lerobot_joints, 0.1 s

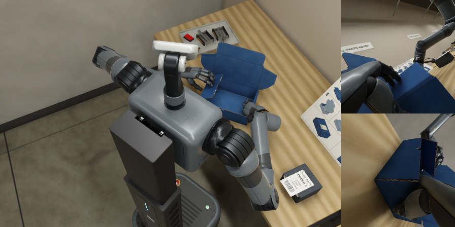R joints -1 33 -32 112 51 -40 -86, 510 -91 832, 69 11 -72, -14 99 1, 6, tips 16 47 123, 25 68 123, 6 70 124, -15 72 121. L joints 15 68 -65 94 9 51 34, 445 156 894, 23 -74 -64, -21 60 -77, 70, tips 17 -3 123, 28 -91 125, 6 -90 124, -16 -90 121. Torso joints 727. Base. Camera -396 -409 2219, 39 38 -84, 64 -76 -5
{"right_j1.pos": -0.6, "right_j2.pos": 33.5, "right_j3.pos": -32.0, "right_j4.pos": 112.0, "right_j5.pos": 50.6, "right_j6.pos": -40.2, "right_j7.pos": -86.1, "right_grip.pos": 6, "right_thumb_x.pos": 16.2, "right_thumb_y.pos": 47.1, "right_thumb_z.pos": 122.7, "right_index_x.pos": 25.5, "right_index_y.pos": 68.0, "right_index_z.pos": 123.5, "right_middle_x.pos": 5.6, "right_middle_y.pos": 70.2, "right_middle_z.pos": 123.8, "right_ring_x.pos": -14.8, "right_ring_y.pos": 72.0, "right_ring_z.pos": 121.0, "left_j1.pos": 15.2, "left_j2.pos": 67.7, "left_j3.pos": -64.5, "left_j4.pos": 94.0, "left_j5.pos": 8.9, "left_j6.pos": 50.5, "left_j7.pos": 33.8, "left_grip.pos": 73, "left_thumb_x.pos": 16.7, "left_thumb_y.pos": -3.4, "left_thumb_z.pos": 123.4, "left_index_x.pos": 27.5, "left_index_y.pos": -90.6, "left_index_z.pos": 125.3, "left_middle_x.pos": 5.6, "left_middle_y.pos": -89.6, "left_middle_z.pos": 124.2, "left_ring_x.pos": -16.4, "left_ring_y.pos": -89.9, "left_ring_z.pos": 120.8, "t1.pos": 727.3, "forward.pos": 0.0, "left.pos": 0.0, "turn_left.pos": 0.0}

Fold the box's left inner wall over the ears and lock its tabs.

{"right_j1.pos": -1.3, "right_j2.pos": 33.6, "right_j3.pos": -32.5, "right_j4.pos": 110.8, "right_j5.pos": 51.7, "right_j6.pos": -37.6, "right_j7.pos": -89.1, "right_grip.pos": 0, "right_thumb_x.pos": 18.8, "right_thumb_y.pos": 59.0, "right_thumb_z.pos": 117.5, "right_index_x.pos": 25.4, "right_index_y.pos": 63.7, "right_index_z.pos": 122.8, "right_middle_x.pos": 5.6, "right_middle_y.pos": 66.7, "right_middle_z.pos": 123.8, "right_ring_x.pos": -14.8, "right_ring_y.pos": 70.5, "right_ring_z.pos": 120.6, "left_j1.pos": 21.4, "left_j2.pos": 70.5, "left_j3.pos": -68.1, "left_j4.pos": 98.2, "left_j5.pos": 3.5, "left_j6.pos": 41.5, "left_j7.pos": 41.0, "left_grip.pos": 73, "left_thumb_x.pos": 16.6, "left_thumb_y.pos": -3.4, "left_thumb_z.pos": 123.3, "left_index_x.pos": 27.5, "left_index_y.pos": -90.5, "left_index_z.pos": 125.4, "left_middle_x.pos": 5.6, "left_middle_y.pos": -90.1, "left_middle_z.pos": 124.4, "left_ring_x.pos": -16.9, "left_ring_y.pos": -90.3, "left_ring_z.pos": 120.6, "t1.pos": 726.5, "forward.pos": 0.0, "left.pos": 0.0, "turn_left.pos": 0.0}
